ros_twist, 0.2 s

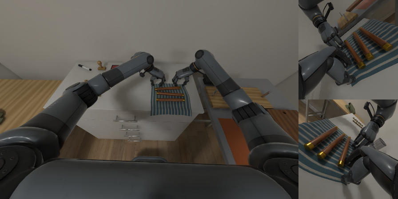R 623 -194 877, 1 1 -100, 3 100 1, 35, tips 16 15 124, 25 66 125, 6 67 125, -13 40 67. L 620 -42 877, 1 -2 -100, -7 100 -2, 35, tips 16 -14 124, 25 -65 125, 6 -67 125, -13 -41 67. Base. Head 2 55. Camera 117 3 1395, 58 2 -82, 3 -100 0

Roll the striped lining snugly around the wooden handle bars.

right_twist: {linear: {x: -0.003, y: 0.014, z: 0.000}, angular: {x: 0.00, y: 0.00, z: 0.00}}
right_gripper: {position: 0.017}
right_thumb: {thumb_x: 0.000, thumb_y: 0.000, thumb_z: 0.000}
right_index: {index_x: -0.002, index_y: -0.016, index_z: 0.000}
right_middle: {middle_x: 0.000, middle_y: -0.016, middle_z: 0.000}
right_ring: {ring_x: 0.000, ring_y: 0.000, ring_z: 0.000}
left_twist: {linear: {x: -0.003, y: -0.014, z: 0.003}, angular: {x: 0.00, y: 0.00, z: 0.00}}
left_gripper: {position: 0.018}
left_thumb: {thumb_x: 0.000, thumb_y: 0.000, thumb_z: 0.000}
left_index: {index_x: -0.002, index_y: 0.021, index_z: -0.004}
left_middle: {middle_x: 0.000, middle_y: 0.015, middle_z: 0.000}
left_ring: {ring_x: 0.000, ring_y: 0.000, ring_z: 0.000}
cmd_vel: {linear: {x: 0.000, y: 0.000}, angular: {z: 0.00}}
head: {pan: 0.00, tilt: 0.00}
